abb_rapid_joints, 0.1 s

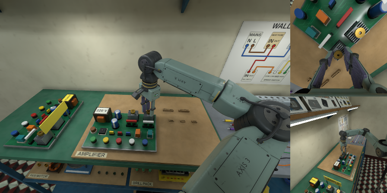R joints 56 103 -75 112 -72 98 -74, 661 16 91, 0 0 -100, 74 67 0, 33. Torso joints 582. Base. Head 4 38. Camera 242 6 504, 79 5 -62, 7 -100 0
MoveAbsJ [56.1,103.4,-75.0,111.7,-71.7,98.3,-73.7], vmax, fine, tool0;
g_MoveTo 33.4;
Set_torso [581.9];
Set_base [0.0,0.0,0.0];
Set_head [3.9,38.0];

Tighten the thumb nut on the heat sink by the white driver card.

MoveAbsJ [56.5,104.2,-75.6,111.7,-71.1,97.4,-78.5], vmax, fine, tool0;
g_MoveTo 11.5;
Set_base [0.1,0.0,0.0];
